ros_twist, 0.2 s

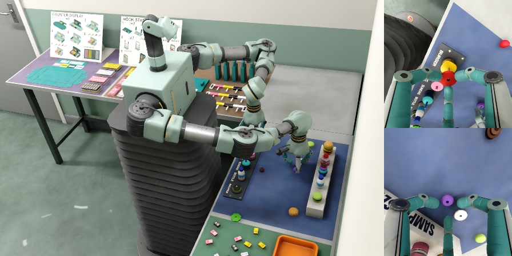R 546 88 31, 0 0 -100, -26 97 0, 38, tips 0 -27 133, 24 14 133, -23 14 133. L 341 180 75, 0 0 -100, 50 86 0, 28, tips 0 23 133, 19 -10 132, -19 -9 133. Base. Camera 732 -1162 1262, -36 70 -62, 92 37 -11

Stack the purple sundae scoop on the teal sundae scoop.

right_twist: {linear: {x: 0.000, y: -0.003, z: -0.053}, angular: {x: 0.00, y: 0.00, z: 0.00}}
right_gripper: {position: 0.039}
right_thumb: {thumb_x: 0.000, thumb_y: 0.000, thumb_z: 0.000}
right_index: {index_x: 0.000, index_y: 0.000, index_z: 0.000}
right_middle: {middle_x: 0.000, middle_y: 0.000, middle_z: 0.000}
left_twist: {linear: {x: 0.003, y: -0.002, z: -0.051}, angular: {x: 0.00, y: 0.00, z: 0.00}}
left_gripper: {position: 0.013}
left_thumb: {thumb_x: 0.000, thumb_y: 0.000, thumb_z: 0.000}
left_index: {index_x: 0.000, index_y: 0.000, index_z: 0.000}
left_middle: {middle_x: 0.000, middle_y: 0.000, middle_z: 0.000}
cmd_vel: {linear: {x: 0.000, y: 0.000}, angular: {z: 0.00}}
